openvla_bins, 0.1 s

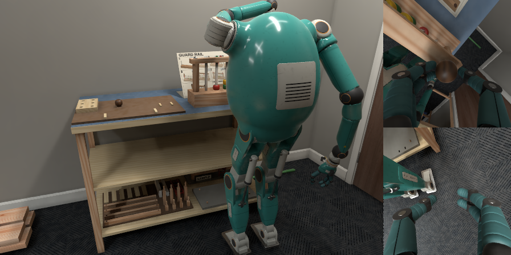R 693 306 1442, -21 79 58, 98 16 13, 39, tips 0 -29 145, 12 28 147, -12 28 147. L 444 -461 1543, 2 93 37, 61 -30 73, 41, tips 0 30 145, 12 -28 146, -12 -29 147. Base. Camera 1237, -1 -93 -37

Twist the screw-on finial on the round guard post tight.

128 128 128 128 128 128 80 128 128 128 128 128 128 128 128 128 128 128 128 127 86 111 83 128 128 128 128 128 128 128 128 128 128 128 128
